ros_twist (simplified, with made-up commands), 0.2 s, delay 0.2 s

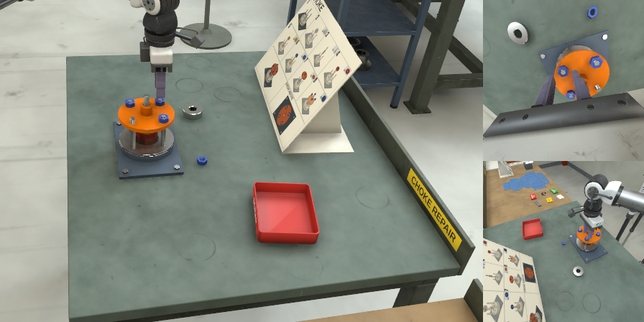R 715 -96 154, 0 0 -100, -26 -97 0, 33. Base. Camera 327 -1217 896, 38 68 -62, 90 -42 10

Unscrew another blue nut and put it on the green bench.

twist: {linear: {x: 0.000, y: 0.001, z: -0.056}, angular: {x: 0.01, y: -0.01, z: 0.02}}
gripper: {position: 0.033}
cmd_vel: {linear: {x: 0.000, y: 0.000}, angular: {z: 0.00}}
